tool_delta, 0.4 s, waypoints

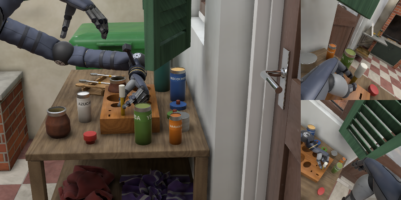R -196 239 1198, 0 100 0, 100 0 2, 96, tips 15 -12 123, 21 106 124, 4 106 125, -13 107 122, -28 104 102. L -95 496 1296, -60 52 -61, -72 -1 69, 2, tips 15 -34 124, 16 -56 126, 6 -45 64, -10 -42 58, -22 -41 52. Base. Camera 1321, -1 35 94, 100 1 0

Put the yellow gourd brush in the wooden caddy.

R500500500500500500500t500500500 L500500500500500500503t500503500i500498500m500500500r500500500l500500500 B500500500
